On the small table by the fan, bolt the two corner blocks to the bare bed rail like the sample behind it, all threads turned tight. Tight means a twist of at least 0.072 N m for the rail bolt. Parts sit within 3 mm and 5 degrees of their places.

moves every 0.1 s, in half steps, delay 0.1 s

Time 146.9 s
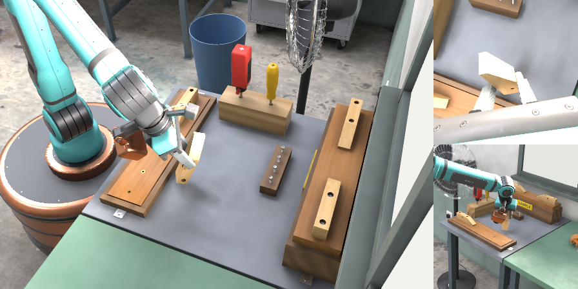C547 R481678405544589505512500401036

R493496504499536461500
R493498504497536462500
R492498502496534464500
R494498501497530468500
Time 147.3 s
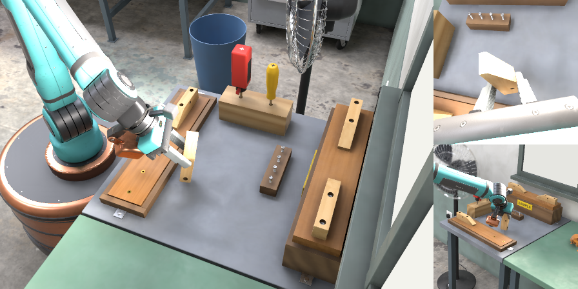C547 R480677406562578496494500400036

R494498501497524476500
R496498501496514484500
hold
hold
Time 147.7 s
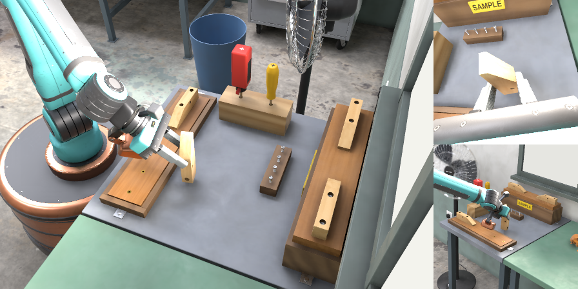C547 R479678406572568485479500402036

hold
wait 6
R499506504
R499516504
R499524504
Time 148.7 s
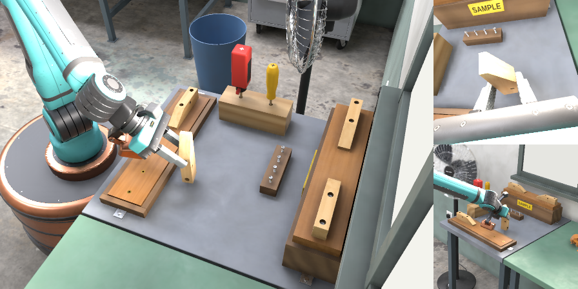C547 R479678406572567484479499402036

R500526502
R500518500
hold
hold
